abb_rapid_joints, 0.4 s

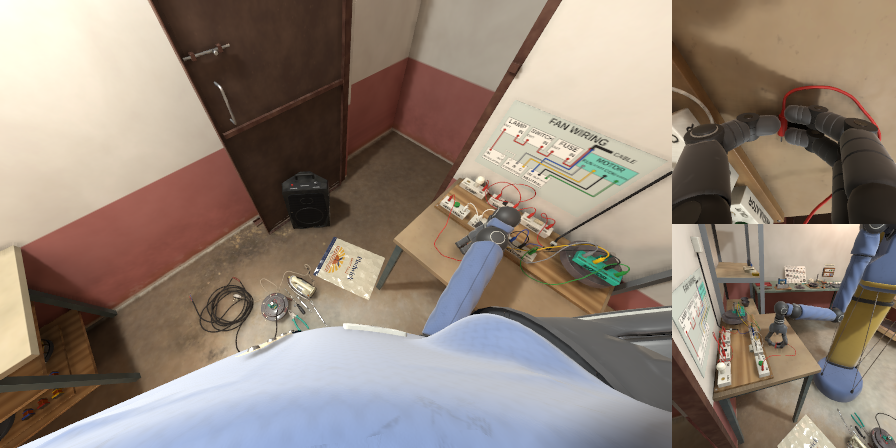R joints 2 1 42 107 2 -104 -148, 515 -623 787, 8 -4 -100, -26 96 -6, 4, tips 0 -16 159, 15 10 160, -15 12 160. Torso joints 872. Base. Camera 123 -12 1674, 53 -4 -84, -8 -100 0
MoveAbsJ [2.4,1.4,41.7,106.6,1.7,-104.2,-148.5], vmax, fine, tool0;
g_MoveTo 4.3;
Set_thumb [0.0,-15.9,158.6];
Set_index [15.2,10.0,160.4];
Set_middle [-15.2,11.8,160.4];
Set_torso [872.0];
Set_base [0.0,0.0,0.0];

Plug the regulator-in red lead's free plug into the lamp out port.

MoveAbsJ [2.4,1.4,41.7,106.8,1.7,-104.5,-148.5], vmax, fine, tool0;
g_MoveTo 0.0;
Set_thumb [0.0,-7.8,154.6];
Set_index [15.2,6.0,157.3];
Set_middle [-15.2,5.4,157.0];
Set_base [-0.1,0.0,0.0];
